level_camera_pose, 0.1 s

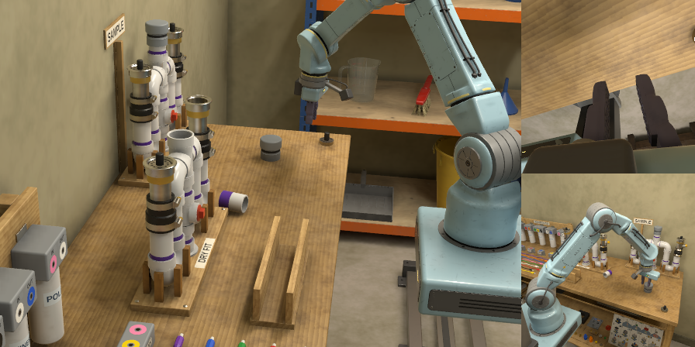R 145 781 2007, -4 100 0, 32 2 95, 25. Base. Camera 903, 1 42 91, 100 -3 0
R536695752496600500532502595025 B500500500

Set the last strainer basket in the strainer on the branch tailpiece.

R541700763498600500535501594025
